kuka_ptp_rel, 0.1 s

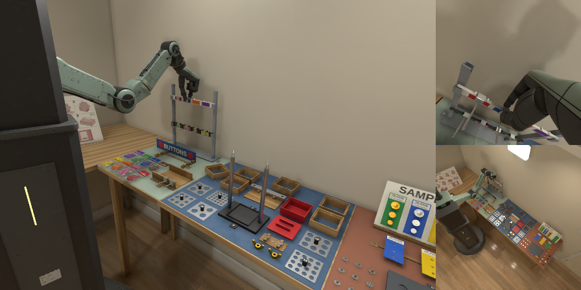R joints 75 55 76 -5 -96 6, 278 -729 318, -1 2 -100, 12 -99 -2, 2, tips 19 40 149, 22 69 151, 8 54 76, -13 52 68. Torso joints 598. Base. Camera -827 -32 552, 72 -60 -36, -63 -78 4

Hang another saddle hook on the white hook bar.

GRIP(2.8)
SET_thumb({thumb_x 0.0, thumb_y -1.0, thumb_z 0.1})
